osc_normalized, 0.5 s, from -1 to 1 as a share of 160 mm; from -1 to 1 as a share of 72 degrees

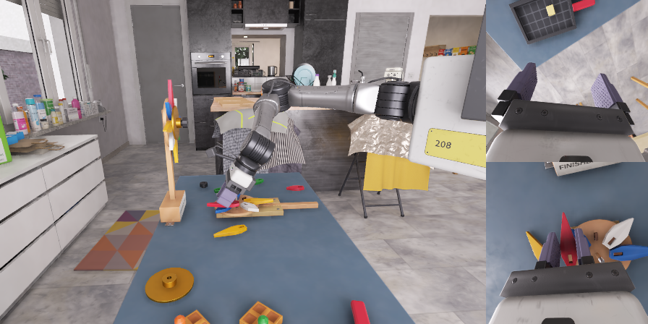R 528 -400 825, 49 -24 -84, -45 -89 0, 28. L 488 235 1048, 10 -30 -95, -93 -37 2, 94. Base. Camera 857 248 1159, -49 -82 -30, -85 52 -1

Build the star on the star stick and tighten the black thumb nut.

[0.015, -0.341, -0.037, 0.000, 0.000, -0.011, 0.98, 0.000, 0.000, 0.000, 0.000, 0.000, 0.000, -1.00, 0.000, 0.000, 0.000]
